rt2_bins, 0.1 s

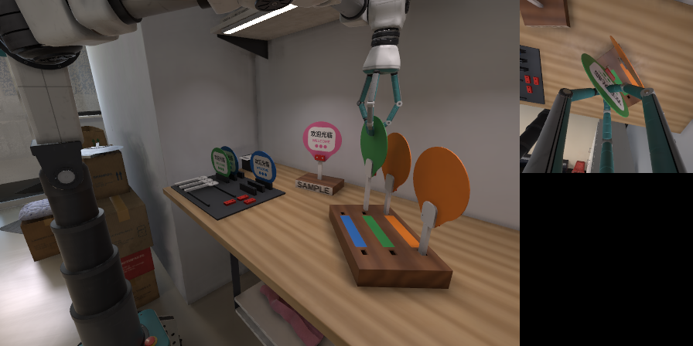R 646 -493 1106, -4 2 -100, -34 -94 0, 0, tips 0 -3 198, 7 4 198, -3 4 199. Base. Camera 5 -786 1209, 61 73 -31, 76 -65 -4

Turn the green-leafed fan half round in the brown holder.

0 128 128 128 128 128 128 222 128 128 128 128 128 128 128 128 128 128 128 128
